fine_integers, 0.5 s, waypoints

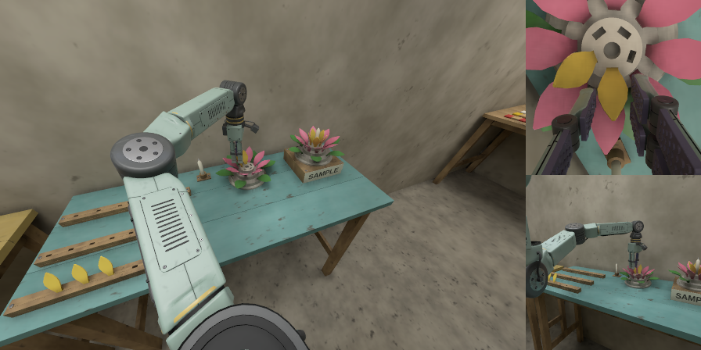R 844 -64 934, -1 3 -100, -97 25 2, 31. Base. Camera 238 -20 1348, 74 -18 -65, -24 -97 0
84356,-6365,93412,-19147,24724,520,3060,0,0,0

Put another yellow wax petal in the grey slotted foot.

83958,-5805,96574,-19782,24238,506,3063,-1,-1,0
